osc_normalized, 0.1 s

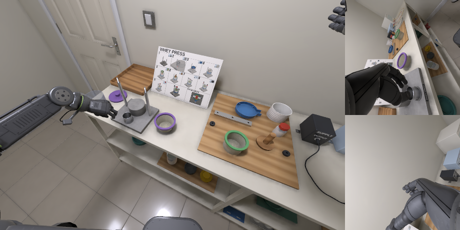R 518 -311 1444, 96 29 0, 28 -90 -33, 81, tips 13 -10 103, 18 89 104, 3 90 105, -11 90 102, -24 88 86. L 525 318 1016, 37 3 -93, -10 99 -1, 15, tips 13 -26 104, 20 -54 105, 5 -54 105, -8 -34 55, -18 -33 49. Base. Camera 131 5 1494, 66 3 -75, 5 -100 0

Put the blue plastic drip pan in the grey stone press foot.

[-0.002, 0.005, 0.002, 0.000, 0.000, 0.000, -1.00, 0.000, 0.000, 0.000, 0.000, 0.000, 0.000, 0.000, 0.000, 0.000, 0.000, 0.000, 0.000, 0.000, 0.000, 0.000, 0.000, 0.003, -0.001, 0.000, 0.000, 0.000, 0.52, 0.000, 0.000, 0.000, 0.000, 0.000, 0.000, 0.000, 0.000, 0.000, 0.000, 0.000, 0.000, 0.000, 0.000, 0.000, 0.000, -0.007, -0.002]
